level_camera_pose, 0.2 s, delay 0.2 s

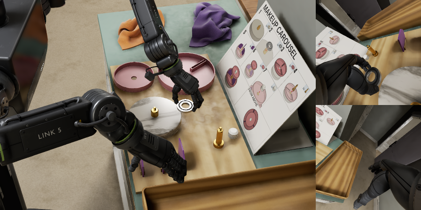R -3 827 653, 0 100 0, 100 0 -8, 81, tips 13 -10 103, 18 89 104, 3 90 105, -11 90 102, -24 88 86. L 85 1114 1134, 1 100 0, -89 1 45, 48, tips 13 -9 105, 20 -70 106, 5 -70 105, -8 -34 49, -18 -33 44. Base. Camera 1205, 0 70 71, 100 0 0
R499707413500600500600500492081t500500500i500500500m500500500r500500500l500500500 L521778533501600500411501545048t500500500i500500500m500500500r500500500l500500500 B500500500

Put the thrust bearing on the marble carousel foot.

L499775534500600500417500556033t500491500i500504500m500505499r499499499
